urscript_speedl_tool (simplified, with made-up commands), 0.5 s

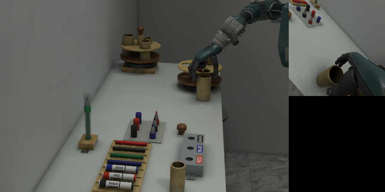R 253 626 1838, 1 100 0, -99 1 -13, 70, tips 14 4 125, 23 89 126, 7 89 125, -10 40 66, -21 39 60. Base. Camera 723, 1 36 93, 100 -2 0

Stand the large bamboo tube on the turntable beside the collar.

speedl(in_tool([0.001, 0.001, 0.001, 0.00, 0.00, 0.00]), a=5)
rq_move(92)
set_thumb([0.002, 0.008, 0.000])
set_index([0.000, -0.008, 0.000])
set_middle([0.000, -0.010, 0.000])
set_ring([0.000, 0.000, 0.000])
set_little([0.000, 0.000, 0.000])
set_base([0.000, 0.000, 0.000])
